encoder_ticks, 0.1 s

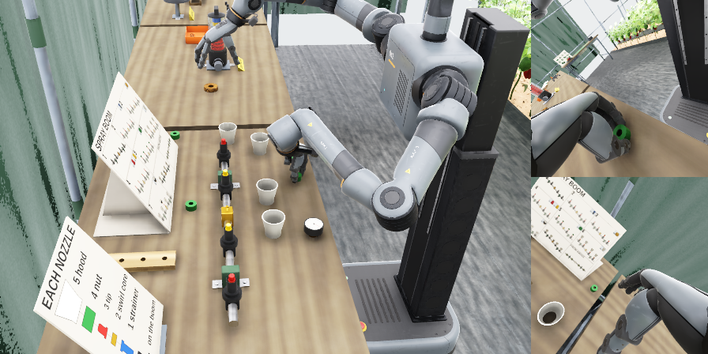R joints 64 85 -50 92 -96 65 -160, 615 -290 1086, 0 -2 -100, 99 10 0, 96, tips 17 -13 122, 29 106 123, 6 107 125, -18 107 121. L joints 33 48 -45 123 87 -78 -49, 397 40 867, 0 0 -100, 41 91 0, 22, tips 17 -28 123, 25 -67 124, 6 -67 125, -13 -40 60. Torso joints 642. Base. Camera 622 1250 1716, -9 -81 -57, -100 9 2
2780,3010,1478,3097,960,2787,222,96,17,-13,122,29,106,123,6,107,125,-18,107,121,2427,2594,1539,3450,3040,1166,1493,22,17,-28,123,25,-67,124,6,-67,125,-13,-40,60,642,0,0,2048

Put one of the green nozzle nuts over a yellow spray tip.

2780,3010,1478,3098,960,2787,223,96,17,-13,122,29,106,124,6,107,125,-18,107,121,2432,2600,1551,3458,3052,1159,1502,7,19,-42,119,25,-60,123,6,-59,122,-13,-41,58,642,0,0,2048
